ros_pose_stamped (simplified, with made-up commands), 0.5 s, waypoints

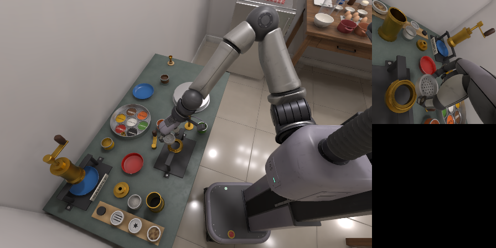R 458 -166 1013, 1 1 -100, 91 42 1, 28, tips 13 11 104, 13 65 105, 5 37 53, -9 36 47. Base. Camera 408 173 1652, -2 -54 -84, -100 0 3
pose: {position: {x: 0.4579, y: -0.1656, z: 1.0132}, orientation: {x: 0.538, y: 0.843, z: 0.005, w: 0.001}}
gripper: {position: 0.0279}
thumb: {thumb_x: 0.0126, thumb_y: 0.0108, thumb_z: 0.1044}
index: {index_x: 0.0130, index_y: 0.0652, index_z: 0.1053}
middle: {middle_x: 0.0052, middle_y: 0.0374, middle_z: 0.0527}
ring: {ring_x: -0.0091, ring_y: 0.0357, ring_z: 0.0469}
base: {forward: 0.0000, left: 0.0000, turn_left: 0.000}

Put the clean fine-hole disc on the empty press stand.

pose: {position: {x: 0.4616, y: -0.1667, z: 1.0108}, orientation: {x: 0.538, y: 0.843, z: 0.004, w: 0.000}}
gripper: {position: 0.0126}
thumb: {thumb_x: 0.0126, thumb_y: 0.0199, thumb_z: 0.1036}
index: {index_x: 0.0133, index_y: 0.0563, index_z: 0.1043}
middle: {middle_x: 0.0052, middle_y: 0.0369, middle_z: 0.0533}
ring: {ring_x: -0.0086, ring_y: 0.0353, ring_z: 0.0472}
base: {forward: -0.0294, left: 0.0099, turn_left: 0.000}
